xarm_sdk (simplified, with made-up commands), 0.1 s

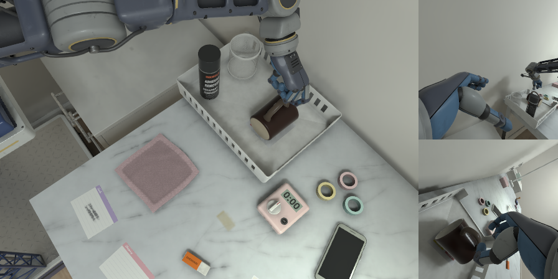R 786 -510 888, -18 0 -98, 2 -100 -1, 22, tips 13 15 90, 13 64 91, 5 37 62, -9 34 56. L 633 65 1068, 4 -88 -48, -96 10 -25, 81, tips 13 10 103, 18 -89 104, 3 -89 105, -11 -90 102. Camera 437 -685 1474, 24 31 -92, 79 -62 0
right.set_servo_cartesian([785.7, -509.8, 888.5, -179.6, 10.4, 1.5])
right.set_gripper_position(232)
right.move_thumb(13.5, 15.4, 90.4)
right.move_index(13.5, 63.5, 91.0)
right.move_middle(5.1, 36.6, 62.1)
right.move_ring(-8.6, 33.7, 55.5)
left.set_servo_cartesian([633.3, 64.9, 1068.4, -152.4, -57.1, -119.6])
left.set_gripper_position(850)
left.move_thumb(12.6, 10.3, 103.3)
left.move_index(17.8, -89.0, 104.3)
left.move_middle(3.3, -89.5, 105.3)
left.move_ring(-10.6, -90.1, 102.1)

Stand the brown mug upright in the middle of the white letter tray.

right.set_servo_cartesian([785.4, -510.4, 884.3, -179.7, 10.3, 1.5])
right.set_gripper_position(234)
right.move_thumb(13.5, 15.3, 90.0)
right.move_index(13.2, 63.6, 91.0)
right.move_middle(5.1, 36.6, 62.3)
right.move_ring(-8.6, 33.7, 55.7)
left.set_servo_cartesian([633.4, 64.7, 1068.3, -152.3, -57.0, -119.7])
